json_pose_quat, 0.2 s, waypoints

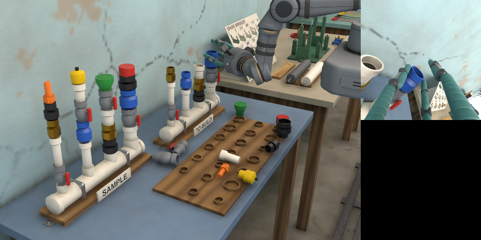R 664 -224 1042, 87 -49 2, -2 1 100, 59. Base. Camera -55 1245 1504, 46 -78 -43, -86 -51 0
{"arm": {"position": [0.664, -0.224, 1.042], "rotation": [0.616, 0.606, 0.350, 0.361], "gripper": 0.059}, "base": [0.000, 0.000, 0.000]}

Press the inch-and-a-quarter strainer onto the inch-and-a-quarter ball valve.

{"arm": {"position": [0.665, -0.224, 1.045], "rotation": [0.619, 0.603, 0.350, 0.361], "gripper": 0.073}}
